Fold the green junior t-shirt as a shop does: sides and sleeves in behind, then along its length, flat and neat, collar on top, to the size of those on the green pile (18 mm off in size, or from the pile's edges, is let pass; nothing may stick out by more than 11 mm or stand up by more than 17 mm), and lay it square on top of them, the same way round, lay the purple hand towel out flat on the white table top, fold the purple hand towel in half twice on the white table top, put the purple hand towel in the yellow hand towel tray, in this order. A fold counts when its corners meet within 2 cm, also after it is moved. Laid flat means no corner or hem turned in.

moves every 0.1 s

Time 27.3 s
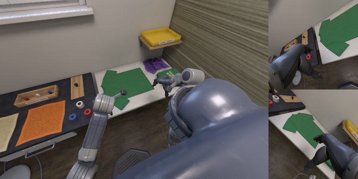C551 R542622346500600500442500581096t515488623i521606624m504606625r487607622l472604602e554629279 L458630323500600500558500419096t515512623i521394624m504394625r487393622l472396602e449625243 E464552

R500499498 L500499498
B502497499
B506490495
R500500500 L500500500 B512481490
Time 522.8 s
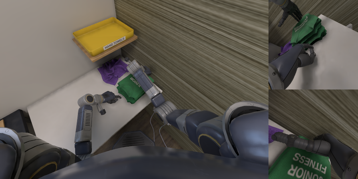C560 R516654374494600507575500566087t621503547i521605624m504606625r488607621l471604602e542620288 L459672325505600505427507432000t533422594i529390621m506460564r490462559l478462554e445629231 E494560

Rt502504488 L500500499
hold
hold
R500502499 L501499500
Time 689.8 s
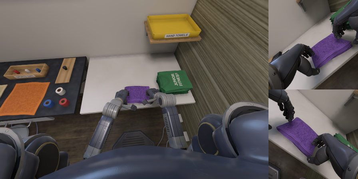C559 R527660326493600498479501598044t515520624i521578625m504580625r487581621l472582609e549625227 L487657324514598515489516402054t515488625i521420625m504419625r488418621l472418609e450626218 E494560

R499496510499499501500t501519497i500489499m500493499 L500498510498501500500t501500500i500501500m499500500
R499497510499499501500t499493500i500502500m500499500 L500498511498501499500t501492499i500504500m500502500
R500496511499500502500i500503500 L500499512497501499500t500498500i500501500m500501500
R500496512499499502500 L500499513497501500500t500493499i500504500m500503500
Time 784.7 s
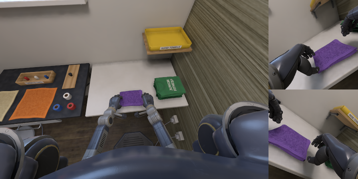C559 R519679331490593536491463593046t515516624i521578625m504578625r487578622l472580610e549619217 L473679327520591536497537407046t515484625i521423625m504422625r487422622l472420609e450622211 E494560

R500499500501500500500e509518497 Le505516495
Re509518498 Le506517495
Re508519498 Le506517496
R500499499e507519498 Le505518496
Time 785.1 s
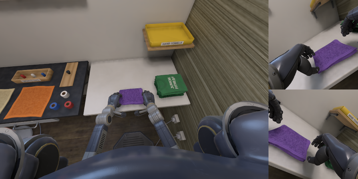C559 R519670331490592537491462592046t515516624i521578625m504578625r487578622l472580610e553618216 L473670327520591536497537407046t515484625i521423625m504422625r487422622l472420609e452620209 E494560

Re507520499 Le505518497
Re506520500 Le504518497
Re505520500 Le504519498
Re504520500 Le504519499
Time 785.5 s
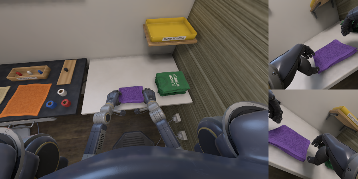C559 R519661331490592537491462592046t515516624i521578625m504578625r487578622l472580610e555618215 L473660327520591536497537407046t515484625i521423625m504422625r487422622l472420609e455619208 E494560

Re504520501 Le503519499
Re503520502 Le502519500
Re503521502 Le502520500
Re502522503 Le502520501
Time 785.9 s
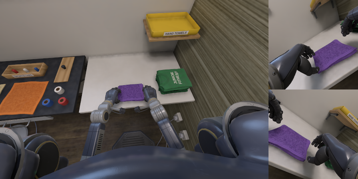C559 R519652331490592537491462592046t515516624i521578625m504578625r487578622l472580610e557618215 L473652327520591536497537407046t515484625i521423625m504422625r487422622l472420609e456619208 E494560

Re502522503 Le502521501
Re501522504 Le501521502
Re501522505 Le501521503
Re501523505 Le500522504
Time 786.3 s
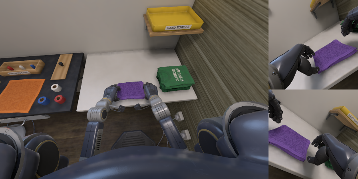C559 R519643331490592537491462592046t515516624i521578625m504578625r487578622l472580610e557619217 L473643327520591536497537407046t515484625i521423625m504422625r487422622l472420609e456620209 E494560

Re500524506 Le499523505
Re500524507 L500500500e499523506
Re500524508 Le499523506
Re499524509 Le498523507
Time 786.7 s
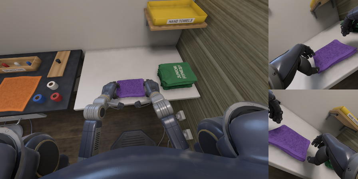C559 R519634331490592537491462592046t515516624i521578625m504578625r487578622l472580610e558620220 L473634327520591536497537407046t515484625i521423625m504422625r487422622l472420609e456621211 E494560

Re499525510 Le497524509
Re499526511 Le496525510
Re498526513 L500500499e496525511
Re498525514 Le495524512
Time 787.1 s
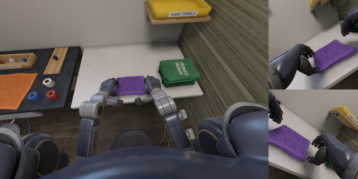C559 R519625331490592537491462592046t515516624i521578625m504578625r487578622l472580610e557622225 L473625327520591536497537407046t515484625i521423625m504422625r487422622l472420609e455623216 E494560

R500500499e498521513 Le495521512
Re499517511 Le495517511
Re499515510 Le496515509
Re498513510 Le496513508
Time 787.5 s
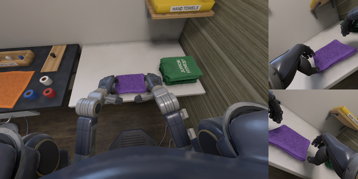C559 R519619331490592537491462592046t515516624i521578625m504578625r487578622l472580610e557625230 L473619327520591536497537407046t515484625i521423625m504422625r487422622l472420609e453626221 E494560

Re498511509 Le496511508
R500501499e499509507 Le497509507
Re499508506 Le498508506
hold
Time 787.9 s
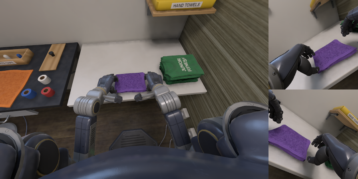C559 R519616331490592537491462592046t515516624i521578625m504578625r487578622l472580610e556626233 L473616327520591536497537407046t515484625i521423625m504422625r487422622l472420609e451627224 E494560

L500500500
hold
hold
hold
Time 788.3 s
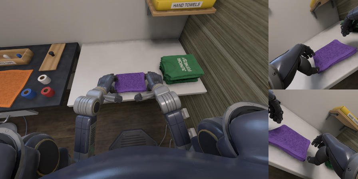C559 R519616331490592537491462592046t515516624i521578625m504578625r487578622l472580610e556627233 L473617327520591536497537407046t515484625i521423625m504422625r487422622l472420609e451627224 E494560

R500500498t500493500i500507500m500507500r500507500l500507500 L500500497501500499500t500507500i500493500m500493500r500493500l501493500e501501496
R499500497500499501500t500484500i500516500m500515500r500516500l500514498 L501500495501501499500t500515500i500484500m500484500r500485500l501487499e502500493
R499500495t500477500i500523500m500522500r500519500l500519495 L502500494t500523500i500477500m500477500r500479500l500482496
R499500495501499501500t500478498i500521498m500522500r500518500l500515494 L501501494501501500500t500522498i500481499m500478499r500478499l500484494
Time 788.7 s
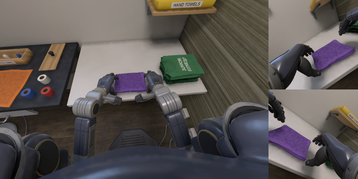C559 R518616329488592537491462592085t515497625i521598626m504596625r487596622l472597606e556626232 L474616326521591536497538408084t515502625i521402626m504403626r487403622l472404607e452627222 E494560

R498501495501498501500i500512498l500509495 L501501494501501499500m500486499l500491496
R499501495501498501500r500508499l500506497 L502500494i500494499l500494497
R498502495r500505499 L502501495501500499500
R497503495500499500500 L502502495
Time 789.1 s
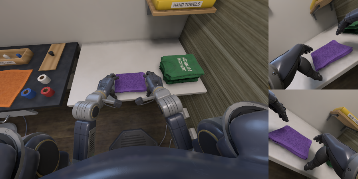C559 R517617328486592537489461592096t515488623i521606624m504606625r487606621l472603603e557625228 L474617324523590537497539408096t515512623i521394624m504394625r487393621l472396603e454625217 E494560

R497503495501498500500 L503503494501501500500
R498504495 L504504494
R498505494500499501500 L504505494
R497506494500499501500 L504506494500500499500
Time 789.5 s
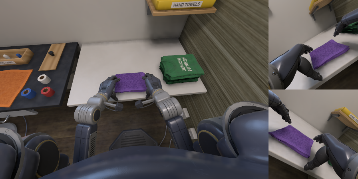C559 R516619326485591538487461591096t515488623i521606624m504606625r487607621l472604603e558623223 L476619321523590538496540408096t515512623i521394624m504394625r487393621l472396602e455623212 E494560

R497507495 L504507495
R497508496501499501500 L504507495501501499500
R498508497 L503507496
R499508497500499500500 L502507497
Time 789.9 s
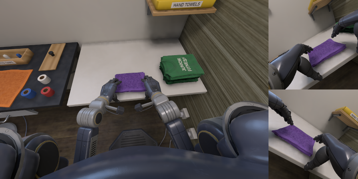C559 R515622324484591538487460591096t515488623i521606624m504606625r487607621l472604603e559620218 L478622320525589538495541409096t515512623i521394624m504394625r487393621l472396602e456620207 E494560

R499507499500499500500 L501507499
R499507500 L501508499
R500508500 L500508500
R500508500 L500508500
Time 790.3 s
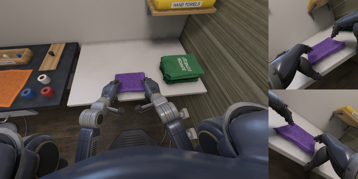C559 R515626324483591538486460590096t515488623i521606624m504606625r487607621l472604603e560619216 L478625320524589538495541409096t515512623i521394624m504394625r487393621l472396602e456618204 E494560

R500508500 L500508500
R500508500 L500509500
R500508500 L500508500
R500507500 L500507499
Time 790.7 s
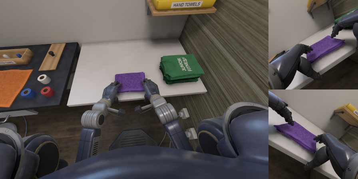C559 R515629324483591538486460590096t515488623i521606624m504606625r487607621l472604603e560618214 L478629320525589538495541409096t515512623i521394624m504394625r487393621l472396602e456618203 E494560

R500507499 L500507499
R500507499 L500507500
R500506500 L500507500
R500506500 L499507499
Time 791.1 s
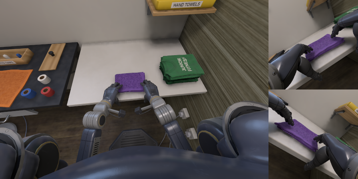C559 R515632324483591538486460590096t515488623i521606624m504606625r487607621l472604603e560617213 L478632320525589538495541409096t515512623i521394624m504394625r487393621l472396602e456617202 E494560

R500506499 L499506499
R500505499 L500505500
R500505500 L501505500
R500505500 L500504500
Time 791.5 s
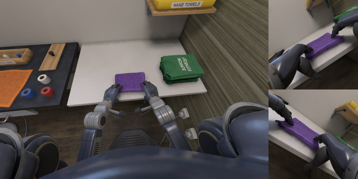C559 R515635324483591538486459590096t515488623i521606624m504606625r487607621l472604603e560617212 L478635320525589538495541409096t515512623i521394624m504394625r487393621l472396602e456616201 E494560

R500504499 L500504499
R500503499 L500504499
R500502500
hold
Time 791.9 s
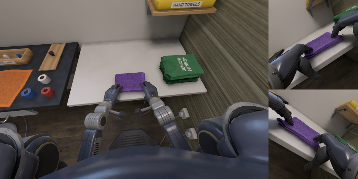C559 R515636324483591538486459590096t515488623i521606624m504607625r487607621l472604603e560616212 L478636320524589539495541409096t515512623i521394624m504393625r487393621l472396602e456616201 E494560

Lm500501501r500501500
Rm500499500
Lr501501501
hold
Rm500499501
R499501500 Lr500501500
hold
Lr500501500
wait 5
Lr499501500
hold
Rm501499500
hold
hold
Rm500499500 Lr500501501
R500500500
hold
Lm501501500
hold
Lr501501500
hold
Lm500501500
hold
Lr500501500
hold
hold
Rm499498500 Lm499501500
Lr499500500
hold
Rm500499500
hold
hold
Ri500499500
Ri500498500m500499501
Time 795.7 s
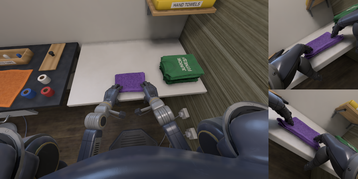C559 R515636324483591538486459590096t515488623i521606624m504606625r487607621l472604603e560616212 L478636320524589539495541409096t515512623i521394624m504394625r487393622l472396602e456616201 E494560

Ri500498500
Ri500497501 Lm500501501
Ri500496501
Ri500495501
Ri500495501 Lr500501500
Ri500495501
Ri500494502
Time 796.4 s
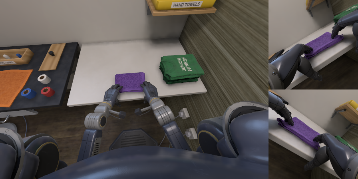C559 R515636324483591538486459590096t515488623i521600625m504606626r487607621l472604603e560616212 L478636320524589539495541409096t515512623i521394624m504394626r487393621l472396602e456616201 E494560

Ri499494502 Lr501500500
Ri499494502
Ri499494501
Ri500494501
Ri500495501 Lm500500499
Rm500500499 Lr500501500
hold
Lr499501501
Ri500497500m500501500
Lm500501501
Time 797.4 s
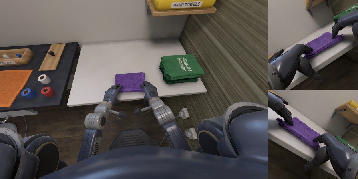C559 R515636325483591539486459590096t515488623i521597626m504606625r487607621l472604603e560616212 L478636320525589539495541409096t515512623i521394624m504393625r487393622l472396602e456616201 E494560

hold
Ri500497501
hold
Ri500496501m499500501
hold
hold
hold
R500501500 Lr500500499
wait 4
Rm500500499
Lr500501501
Ri500497500
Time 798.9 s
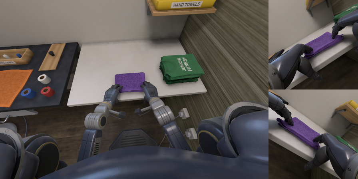C559 R515636325483591539486459590096t515488623i521597626m504606625r487607621l472604603e560616212 L478636320524589539495541409096t515512623i521394624m504394625r487393621l472396602e456616201 E494560

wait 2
Ri500497501m500500501
Ri500496501
Ri500495501
Ri500495501 Lm500501500
hold
Re506501503
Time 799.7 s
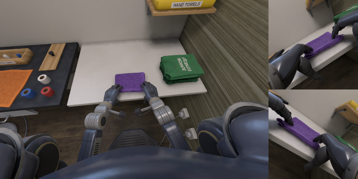C559 R515636325483591539486459590096t515488623i521597626m504606626r487607621l472604603e560616212 L478636320524589539495541409096t515512623i521394624m504394625r487393622l472396602e456616201 E494560

Ri500495501e513502506
Re516502509
Rm500501500e517502510
Re517502510
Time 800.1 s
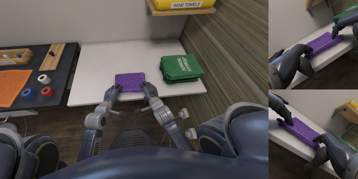C559 R515636325483591539486459590096t515488623i521597626m504606626r487607621l472604603e567617215 L478636320524589539495541409096t515512623i521394624m504394625r487393622l472396602e456616201 E494560

Re517502511
Re516502511
R500501498500500500500 L500501499501500500500
R500502496502500500500i499495501 L500501497502500500500
